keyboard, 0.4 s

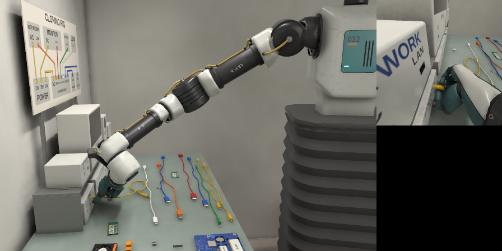R -305 444 920, -58 81 1, 2 0 100, 11, tips 16 28 107, 17 67 108, 7 43 72, -10 41 63, -22 39 57. Base. Camera 470, 0 21 98, 100 0 0

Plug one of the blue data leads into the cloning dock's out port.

> d2 r3 w1 thumb 1 0 0 index 0 -1 0 ring 0 -1 2 little 1 0 2
